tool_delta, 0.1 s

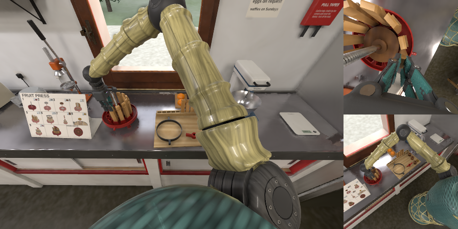R -398 557 615, 1 100 1, -1 1 -100, 11. Base. Head -40 45. Camera 752, 0 71 71, 100 0 0

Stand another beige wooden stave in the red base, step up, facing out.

R500500501499500500513 B500500500 E500500
